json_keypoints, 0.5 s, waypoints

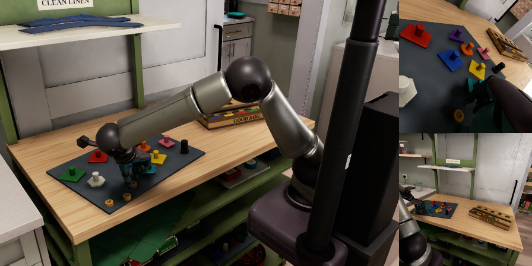R 441 342 35, 3 -4 -100, 58 -82 5, 17, tips 15 24 124, 15 70 126, 6 43 74, -10 40 66, -21 39 60. Base. Camera -322 758 625, 67 -59 -45, -66 -75 2
{"arm": {"points": [438.0, 347.1, 155.3, 430.5, 357.3, 34.5, 451.8, 327.0, 36.3], "thumb": [15.1, 24.5, 124.3], "index": [15.0, 69.9, 125.8], "middle": [6.0, 43.1, 74.3], "ring": [-9.6, 40.1, 65.8], "little": [-21.1, 39.4, 59.6]}, "base": [0.0, 0.0, 0.000]}

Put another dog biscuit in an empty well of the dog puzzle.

{"arm": {"points": [438.1, 347.6, 144.8, 433.5, 353.7, 24.3, 449.0, 331.7, 25.6], "thumb": [14.7, 31.3, 123.8], "index": [15.5, 58.1, 124.3], "middle": [5.9, 43.4, 74.2], "ring": [-9.7, 40.5, 65.5], "little": [-21.4, 39.9, 58.9]}}
